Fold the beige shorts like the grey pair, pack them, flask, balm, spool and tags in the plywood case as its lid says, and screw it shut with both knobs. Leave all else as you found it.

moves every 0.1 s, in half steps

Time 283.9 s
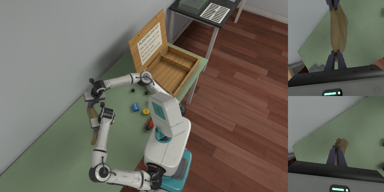C554 R410814454461592507587535536008e502772479 L425813409460591511587533538012e448766328

R528480520495526504500 L483480507496528506500
R530482520495528504500e528478514 L484480509496526506500
R528484520495528504500 L486484513498526505500
R527484517497526503500 L484486513498526505500
R524488516496522502500 L483488512497522503500
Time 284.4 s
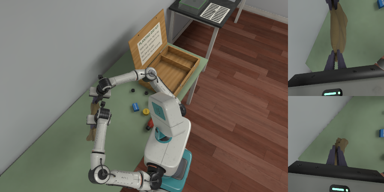C554 R418809459459590514591539511008e509767484 L420809412460590519591538513011e447768327

R520492511496518502500 L487490510499518503500
R515494509498514501500 L492494508499514503500
R508496503 L495496504
R502498499500502500500
hold
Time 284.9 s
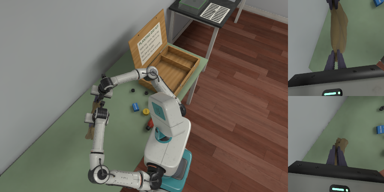C554 R420808461460590516592540503008e511765485 L418808414460589522592539506010e447768327

hold
hold
hold
hold
hold
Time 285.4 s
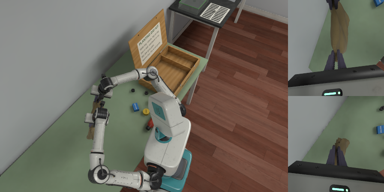C554 R420808460460590516592540503008e511765485 L418808414460589521592539506010e447768327

hold
hold
hold
hold
hold
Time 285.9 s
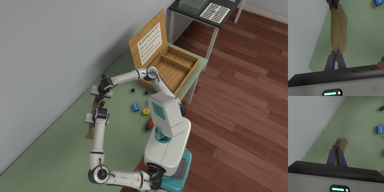C554 R420808460460590516592540503008e511765485 L418808414460589521592539506010e447768327

hold
hold
hold
hold
hold
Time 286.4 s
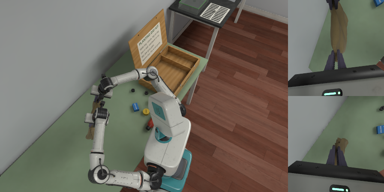C554 R420808460460590516592540503008e511765485 L418808414460589521592539506010e447768327

hold
hold
hold
hold
hold
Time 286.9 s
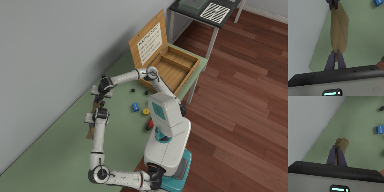C554 R420808460460590516592540503008e511765485 L418808414460589521592539506010e447768327

hold
hold
hold
hold
hold
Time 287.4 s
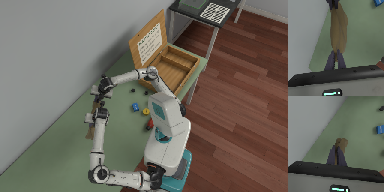C554 R420808460460590516592540503008e511765485 L418808414460589521592539506010e447768327

hold
hold
hold
hold
hold
